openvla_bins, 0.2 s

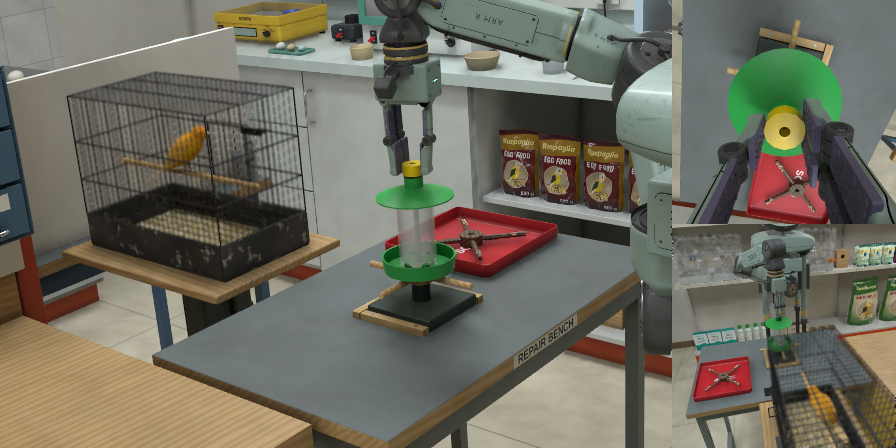R 112 -92 1634, 8 94 33, -87 -9 48, 30. Base. Camera 701, -9 -94 -33

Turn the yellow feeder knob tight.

128 128 128 136 213 158 43 128 128 128
